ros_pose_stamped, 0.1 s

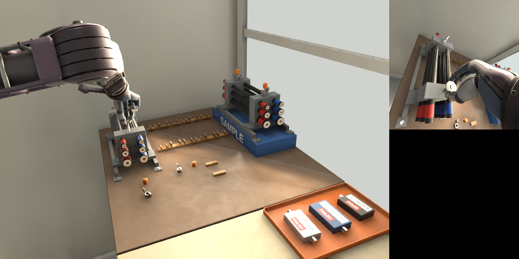R 480 -29 167, -1 1 -100, 71 71 0, 22, tips 12 22 104, 20 56 105, 6 56 105, -8 35 50, -18 34 45. Base. Camera 197 -841 529, 49 75 -44, 82 -57 -7
pose: {position: {x: 0.4799, y: -0.0291, z: 0.1670}, orientation: {x: -0.383, y: -0.924, z: -0.002, w: 0.007}}
gripper: {position: 0.0219}
thumb: {thumb_x: 0.0123, thumb_y: 0.0217, thumb_z: 0.1044}
index: {index_x: 0.0196, index_y: 0.0559, index_z: 0.1053}
middle: {middle_x: 0.0056, middle_y: 0.0564, middle_z: 0.1050}
ring: {ring_x: -0.0081, ring_y: 0.0350, ring_z: 0.0496}
little: {little_x: -0.0180, little_y: 0.0341, little_z: 0.0451}
base: {forward: 0.0000, left: 0.0000, turn_left: 0.000}

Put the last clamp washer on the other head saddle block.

pose: {position: {x: 0.4804, y: -0.0290, z: 0.1657}, orientation: {x: -0.386, y: -0.923, z: -0.004, w: 0.001}}
gripper: {position: 0.0070}
thumb: {thumb_x: 0.0119, thumb_y: 0.0276, thumb_z: 0.1031}
index: {index_x: 0.0199, index_y: 0.0539, index_z: 0.1052}
middle: {middle_x: 0.0055, middle_y: 0.0544, middle_z: 0.1041}
ring: {ring_x: -0.0082, ring_y: 0.0351, ring_z: 0.0494}
little: {little_x: -0.0176, little_y: 0.0343, little_z: 0.0457}
base: {forward: 0.0002, left: 0.0000, turn_left: 0.000}
